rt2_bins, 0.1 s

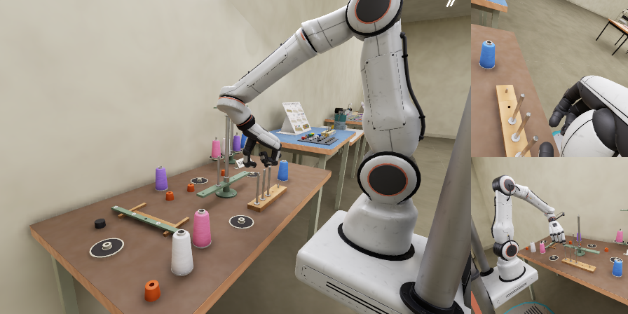R 477 -82 178, 14 -10 -98, -57 -82 0, 15, tips 24 41 155, 25 93 156, 9 61 105, -14 57 94, -30 56 85. Base. Camera -11 640 458, 62 -73 -27, -76 -65 3

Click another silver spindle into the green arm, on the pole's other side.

0 128 128 128 128 128 128 226 128 128 128 128 128 128 128 128 128 128 128 128 128 128 128 128 128 128
